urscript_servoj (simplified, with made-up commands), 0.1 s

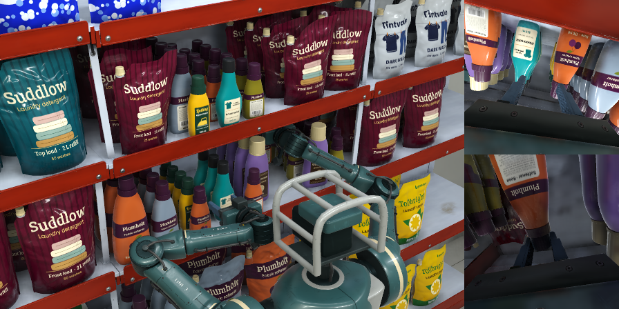R joints 104 49 -76 90 31 -58 58, 673 -296 1233, 99 -12 -5, 12 99 0, 32. L joints 108 19 -73 131 34 -112 87, 427 25 1163, 99 -6 -14, 6 100 0, 62. Torso joints 284. Base. Camera -830 854 2121, 73 -50 -47, -56 -83 0
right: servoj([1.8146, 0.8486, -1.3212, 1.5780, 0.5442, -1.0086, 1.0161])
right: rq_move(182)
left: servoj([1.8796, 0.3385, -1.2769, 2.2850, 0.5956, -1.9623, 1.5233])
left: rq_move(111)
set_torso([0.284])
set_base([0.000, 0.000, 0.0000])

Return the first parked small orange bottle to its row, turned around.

right: servoj([1.8598, 0.9820, -1.2927, 1.8258, 0.6168, -1.1218, 1.0325])
right: rq_move(255)
left: servoj([2.0443, 0.1799, -1.4157, 2.1509, 0.6877, -1.8782, 1.6804])
set_torso([0.283])
